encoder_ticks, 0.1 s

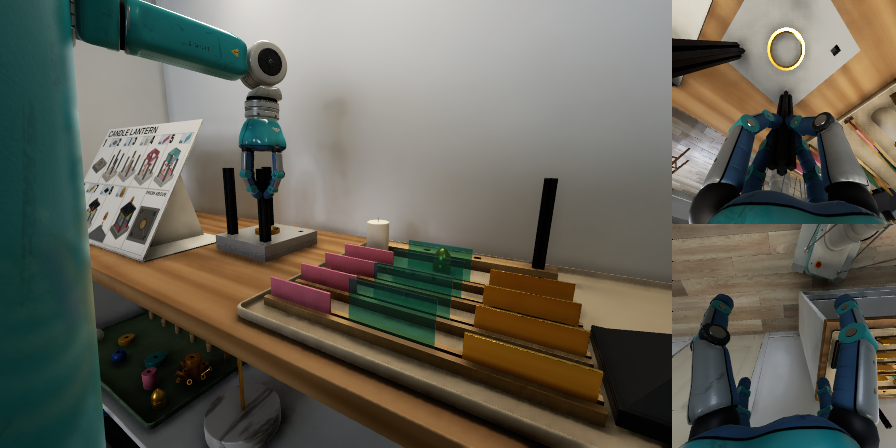R joints 107 78 -68 120 121 -99 10, 354 -246 1051, 0 0 -100, 50 86 0, 126, tips 0 -73 123, 72 0 123, 0 72 123, -72 0 123. L joints 83 106 -84 92 -73 86 18, 377 588 925, -5 0 -100, 96 27 -5, 8, tips 0 11 121, 11 0 122, 0 -11 122, -11 0 122. Torso joints 342. Base. Head 51 12. Camera 137 73 985, 61 76 -21, 78 -63 0
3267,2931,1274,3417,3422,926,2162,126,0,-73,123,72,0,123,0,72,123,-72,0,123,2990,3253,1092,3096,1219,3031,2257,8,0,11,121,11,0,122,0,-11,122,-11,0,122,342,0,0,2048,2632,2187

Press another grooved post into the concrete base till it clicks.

3266,2931,1274,3418,3422,927,2162,126,0,-73,123,72,0,123,0,72,123,-72,0,123,2990,3254,1094,3095,1219,3033,2257,0,0,-5,111,-14,0,105,0,14,104,14,0,105,343,0,0,2048,2631,2187
